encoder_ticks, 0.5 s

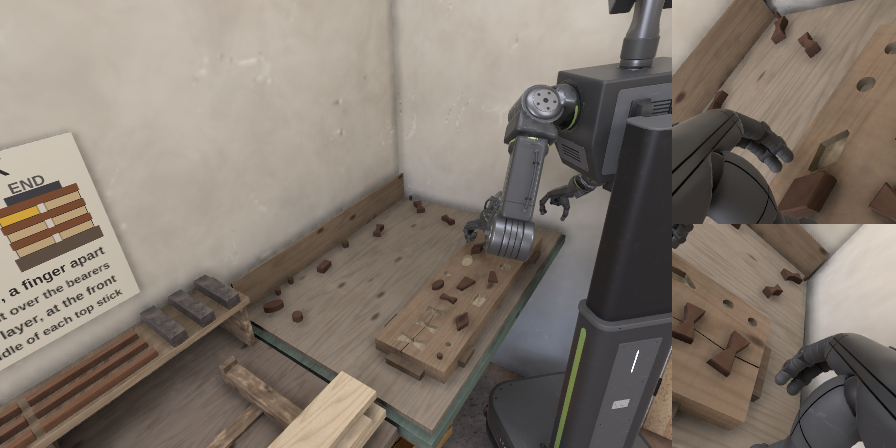R joints -26 11 -38 132 -13 -65 7, 268 -9 155, 4 2 -100, 86 50 5, 50, tips 13 8 104, 20 70 105, 5 71 106, -9 34 56, -18 33 50. L joints -42 24 -13 130 -23 -61 60, 259 245 96, 0 0 -100, -91 -42 0, 47, tips 13 -9 104, 20 -69 105, 6 -69 105, -8 -34 55, -18 -33 50. Torso joints 905. Base. Camera -843 743 837, 88 -3 -47, -10 -99 -11
1747,2170,1610,3548,1894,1307,2128,50,13,8,104,20,70,105,5,71,106,-9,34,56,-18,33,50,1575,2325,1904,3522,1792,1355,2726,47,13,-9,104,20,-69,105,6,-69,105,-8,-34,55,-18,-33,50,905,0,0,2048

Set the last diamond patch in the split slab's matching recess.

1747,2170,1610,3548,1894,1307,2128,50,13,8,105,20,71,105,5,71,106,-9,34,56,-18,33,50,1581,2317,1901,3489,1781,1379,2734,36,13,-14,104,20,-64,105,6,-64,105,-9,-34,55,-18,-33,50,905,0,0,2048
